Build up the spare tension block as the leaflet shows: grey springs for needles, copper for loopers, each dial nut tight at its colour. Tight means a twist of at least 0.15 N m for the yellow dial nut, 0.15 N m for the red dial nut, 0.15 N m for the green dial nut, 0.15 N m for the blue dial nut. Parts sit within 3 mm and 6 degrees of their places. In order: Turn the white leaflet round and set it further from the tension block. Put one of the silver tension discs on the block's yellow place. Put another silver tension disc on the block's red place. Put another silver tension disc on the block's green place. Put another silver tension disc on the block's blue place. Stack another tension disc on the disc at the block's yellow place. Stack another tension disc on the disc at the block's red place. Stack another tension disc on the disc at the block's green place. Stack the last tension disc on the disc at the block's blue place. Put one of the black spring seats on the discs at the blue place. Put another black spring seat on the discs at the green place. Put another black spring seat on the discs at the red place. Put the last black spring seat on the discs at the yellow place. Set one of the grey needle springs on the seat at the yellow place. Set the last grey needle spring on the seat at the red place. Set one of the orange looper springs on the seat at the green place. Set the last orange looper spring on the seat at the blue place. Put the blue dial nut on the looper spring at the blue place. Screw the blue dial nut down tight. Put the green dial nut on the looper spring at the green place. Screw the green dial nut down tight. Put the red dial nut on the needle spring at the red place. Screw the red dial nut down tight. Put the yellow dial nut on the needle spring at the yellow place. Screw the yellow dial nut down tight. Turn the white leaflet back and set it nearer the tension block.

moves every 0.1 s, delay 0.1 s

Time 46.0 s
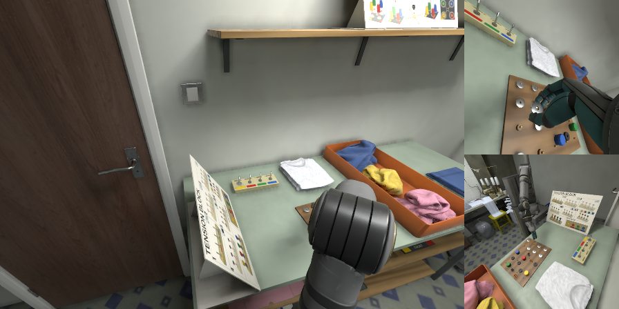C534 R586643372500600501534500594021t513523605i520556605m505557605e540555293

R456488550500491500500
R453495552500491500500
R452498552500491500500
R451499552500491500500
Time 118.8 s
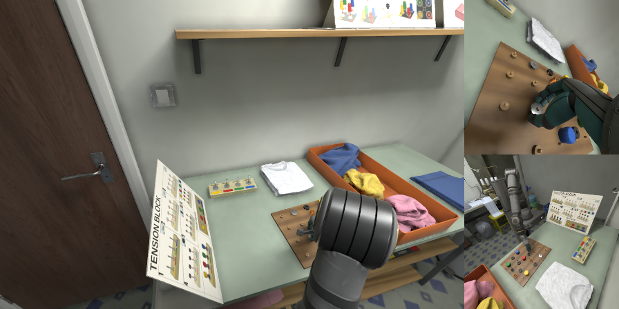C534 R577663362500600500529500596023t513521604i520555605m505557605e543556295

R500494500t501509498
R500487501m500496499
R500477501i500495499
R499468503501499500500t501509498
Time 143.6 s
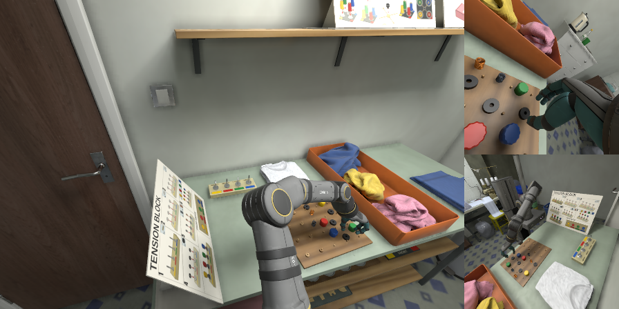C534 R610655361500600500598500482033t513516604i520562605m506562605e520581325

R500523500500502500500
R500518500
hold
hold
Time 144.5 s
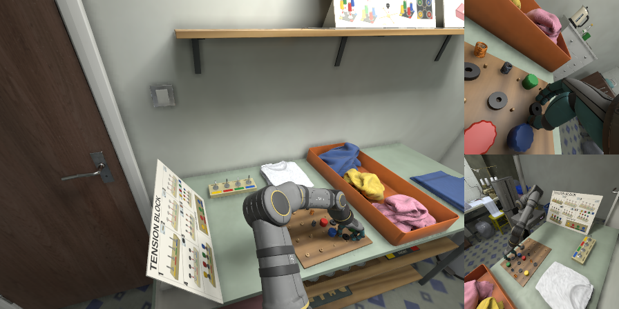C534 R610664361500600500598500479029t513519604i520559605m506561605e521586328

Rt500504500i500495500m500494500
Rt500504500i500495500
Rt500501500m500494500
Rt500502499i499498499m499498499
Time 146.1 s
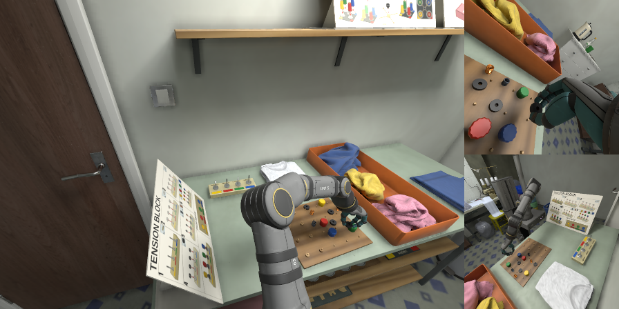C534 R607646364500600500600500495018t513524604i520554605m505555605e520576321

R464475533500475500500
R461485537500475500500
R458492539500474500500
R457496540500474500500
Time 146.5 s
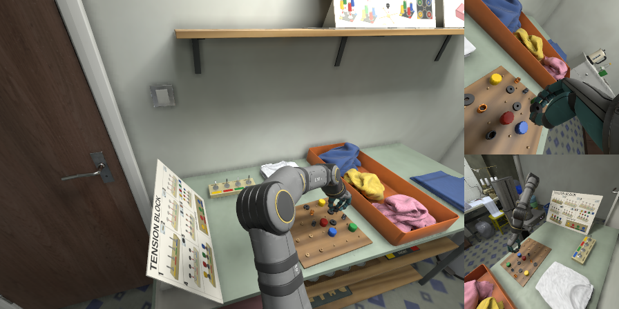C534 R596638374500600500597500524018t513524604i520554605m505555605e517569314

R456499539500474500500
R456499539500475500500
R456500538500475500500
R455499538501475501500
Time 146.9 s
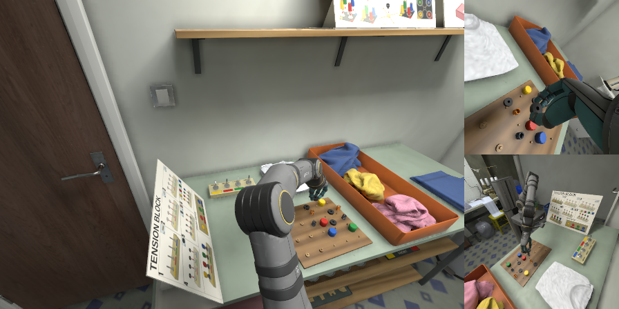C534 R581638387501600499586500551018t513524604i520554605m505555605e516567311

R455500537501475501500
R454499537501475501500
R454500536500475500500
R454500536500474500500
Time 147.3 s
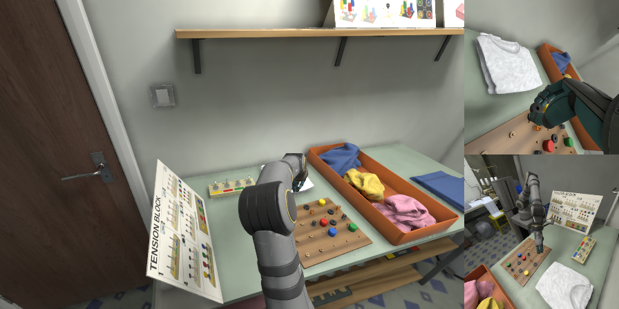C534 R567638400500600500568500573018t513524604i520554605m505555605e517567312

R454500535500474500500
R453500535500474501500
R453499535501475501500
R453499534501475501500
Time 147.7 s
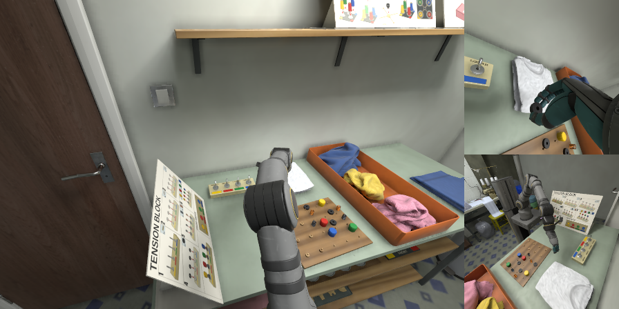C534 R551638412500600499544500590018t513524604i520554605m505555605e519569315

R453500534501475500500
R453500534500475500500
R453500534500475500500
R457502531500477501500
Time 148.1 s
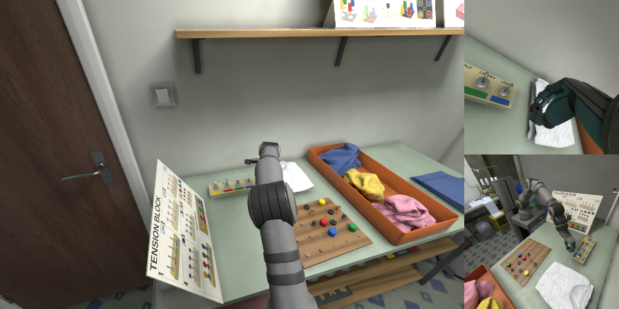C534 R536638423501600499517500598018t513524604i520554605m505555605e522574320

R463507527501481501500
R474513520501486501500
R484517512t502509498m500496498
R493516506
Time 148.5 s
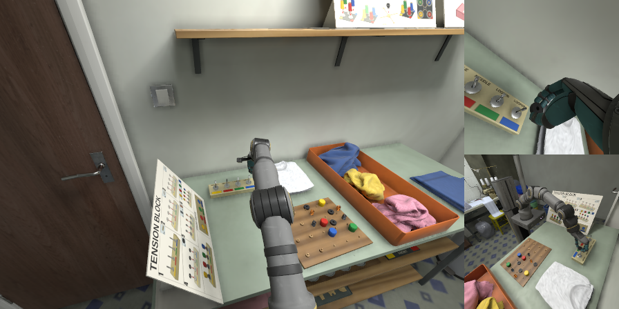C534 R524640431501600500496500600018t513524604i520554605m505555605e524584327

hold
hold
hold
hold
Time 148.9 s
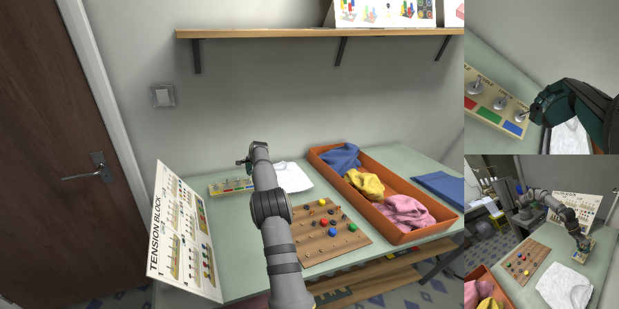C534 R523644433500600500495500600018t514523604i520554605m505554604e524587329

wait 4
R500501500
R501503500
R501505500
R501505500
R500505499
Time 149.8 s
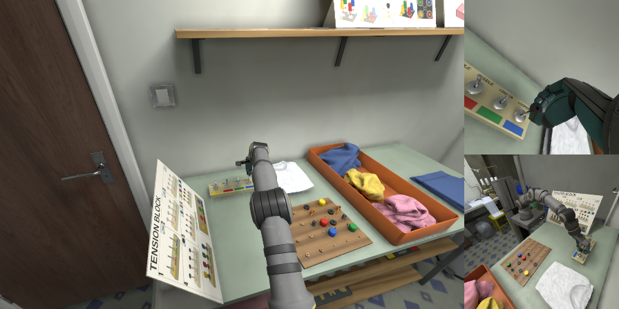C534 R523645433500600500495500600018t514523604i520554605m505554604e524587329

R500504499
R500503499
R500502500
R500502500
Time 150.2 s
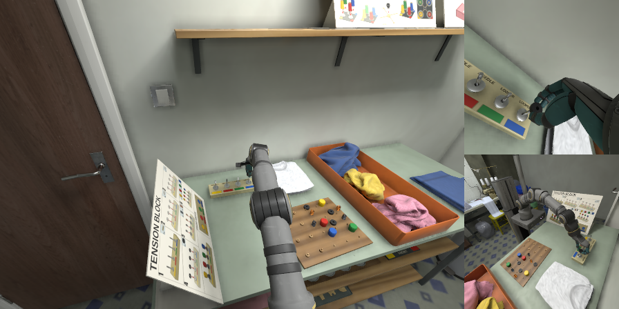C534 R523646432500600500495500600018t514523604i520554605m505554604e524587329

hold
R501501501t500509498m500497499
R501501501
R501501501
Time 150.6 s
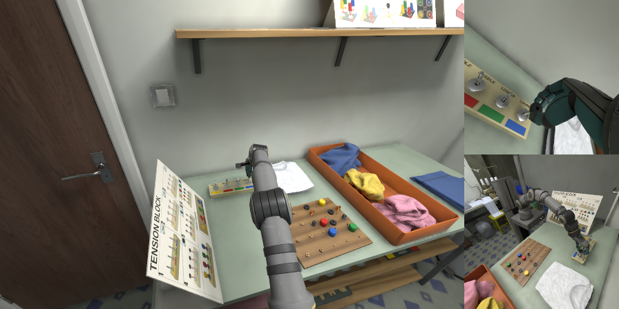C534 R523647432500600500495500600018t513523604i520554605m505554604e524588329

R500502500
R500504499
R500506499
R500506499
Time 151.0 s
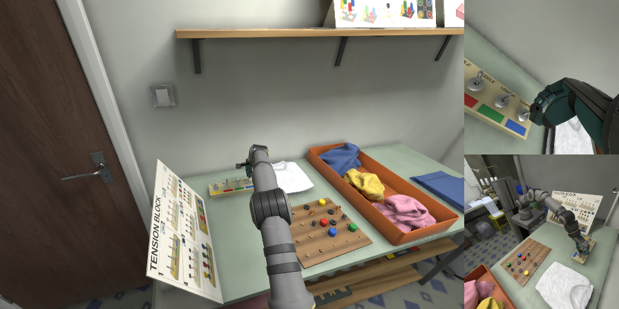C534 R523648433500600500495500600018t513523604i520554605m505555604e524588329

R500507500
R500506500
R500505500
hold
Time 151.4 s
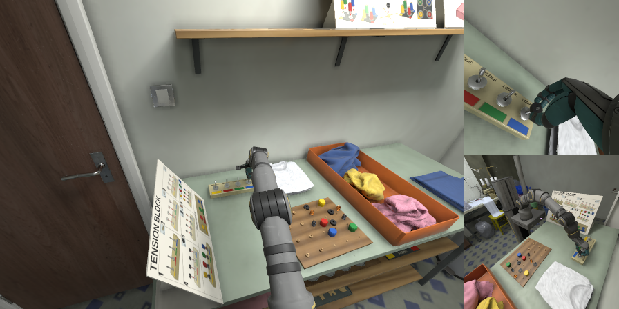C534 R523650432500600500495500600018t513523604i520554605m505555604e524589329

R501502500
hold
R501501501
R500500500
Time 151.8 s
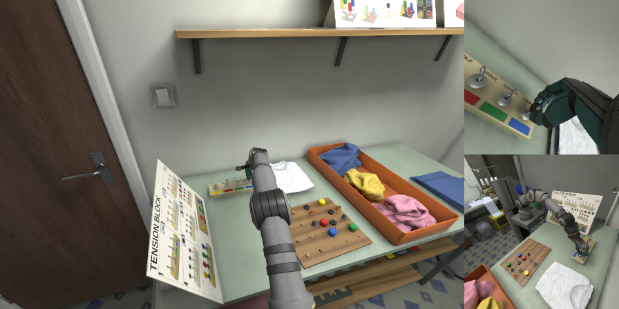C534 R523651432500600500495500600018t513523604i520554605m505555604e524589329

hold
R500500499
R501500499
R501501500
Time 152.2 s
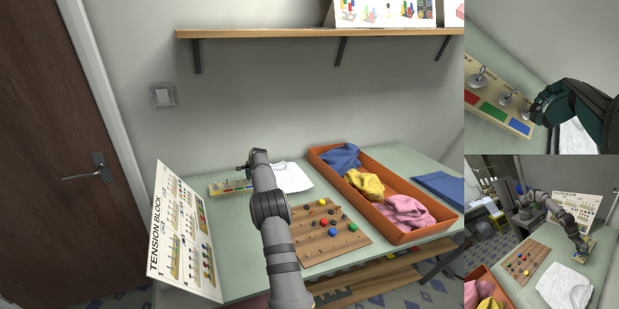C534 R523651432500600500495500600018t513523604i520554605m505555604e524589329

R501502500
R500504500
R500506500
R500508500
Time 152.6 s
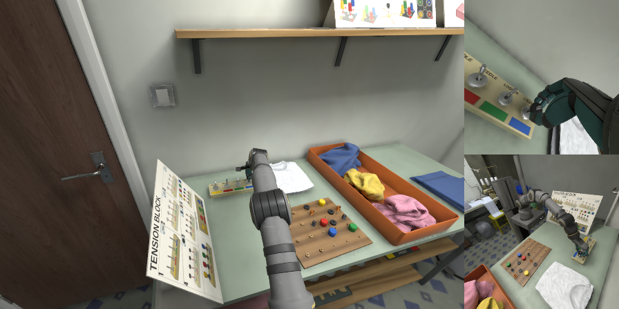C534 R523652432500600500495500600018t513523604i520554605m505555604e524589330

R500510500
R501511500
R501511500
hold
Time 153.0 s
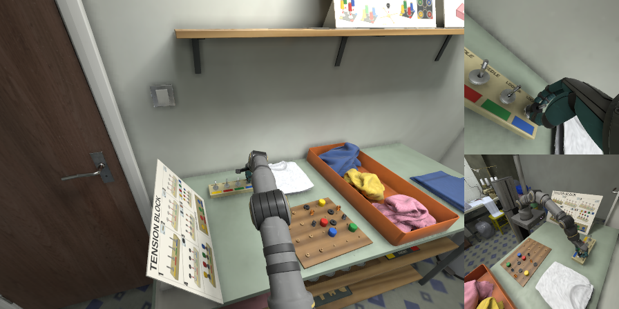C534 R523654432500600500495500600018t513523604i520554605m505555604e524590330

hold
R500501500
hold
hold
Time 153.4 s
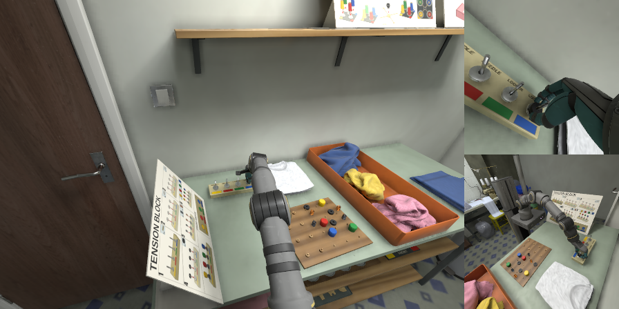C534 R523657432500600500495500600018t513523604i520554605m505555604e524591330

hold
R500499500500499500500t501505499i500497499m500499500
Rt500501500i500499500m500499500
R500499500500498500500t500499500i500501500m500501500
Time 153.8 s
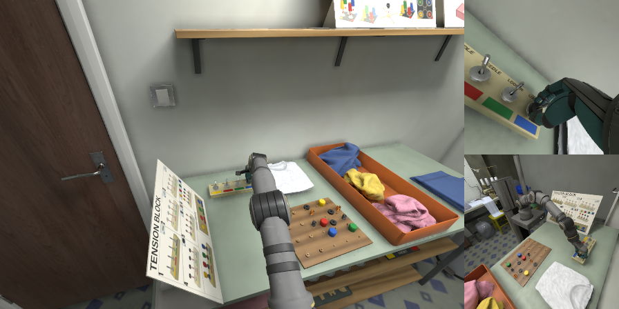C534 R523657433500600500495500600018t513523604i520554605m505555604e524591330

R500498500500498500500t500498500i500502500m500502500
R501488500t500498500i500503500m500503500
R501475499500502500500t500497500i500503500m500503500
R503463498500509500500t500496500i500506500m500504500
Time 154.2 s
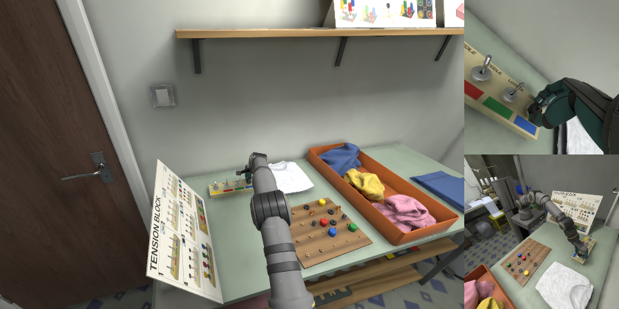C534 R523656433500600500493500600022t513521604i520556606m505557605e525591330

R506458496500516500500m500504500
R516463491500521500500
R526470486500524500500e484479485
R534479481500525500500t500499500
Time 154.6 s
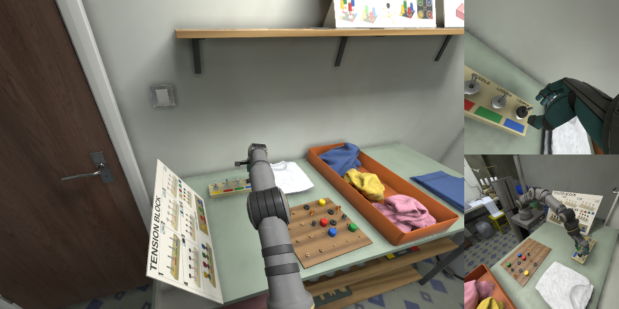C534 R525644431500600500507500600031t512517604i520562606m505562605e522586328

R538485478500525500500
R540491477500525500500
R541495476500525500500
R542498476500525500500
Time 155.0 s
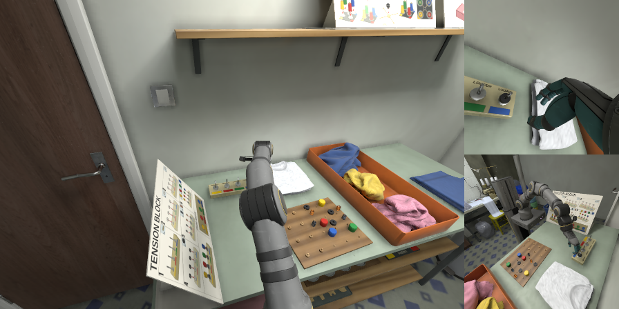C534 R535639426500600500531500595032t512517604i520562606m505562605e518579323

R542499476499525500500
R542500477499525499500
R541499477499525499500
R541500477500525499500
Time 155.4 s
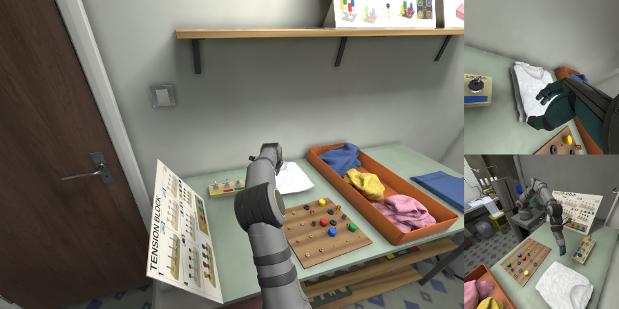C534 R550638417499600500559500581033t512517604i520562606m505562605e515576320

R541500476500525500500
R541500477500525500500
R541500477499525500500
R542501477499525500500
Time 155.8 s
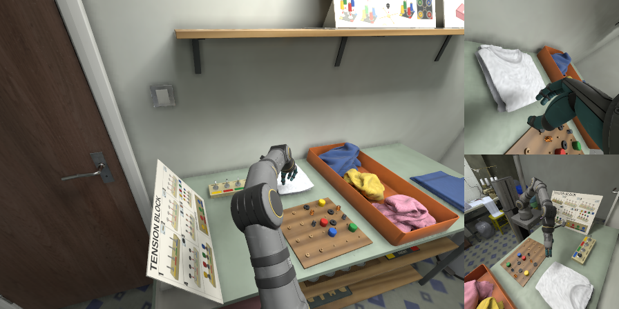C534 R563638409500600500579500561033t512517604i520562606m505562605e514576320

R541503477500524500500
R538511478500524499500
R534519480500524499500
R526527485500523499500
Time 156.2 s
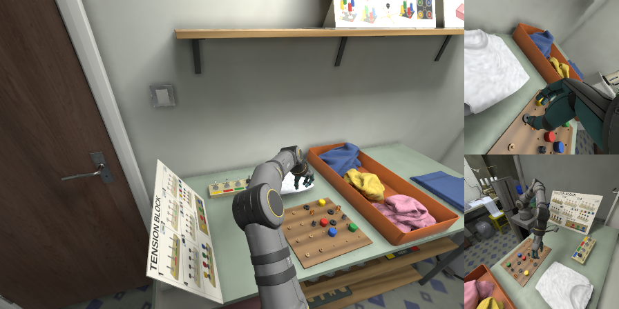C534 R576639401499600500593500537033t512517604i520562606m505562605e515578322

R518532490500521500500
R510531494500514500500
R506526497
R503516499
